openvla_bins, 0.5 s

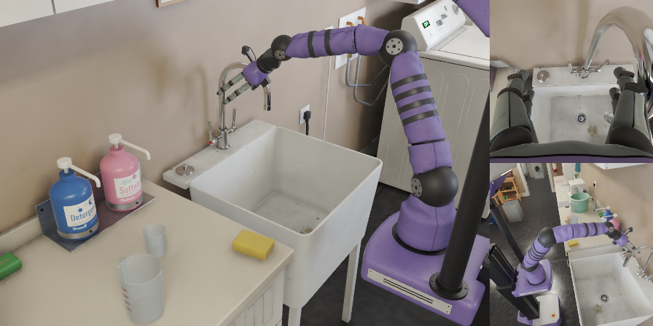R -24 -246 1659, -55 38 74, 62 -41 67, 126, tips 18 -74 147, 18 73 147, -18 74 147, -18 -74 147. Camera 1793, 0 -86 -51

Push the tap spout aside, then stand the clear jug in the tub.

149 110 158 127 98 110 255 128 128 128 128 129 127 128 128 128 128 128 128
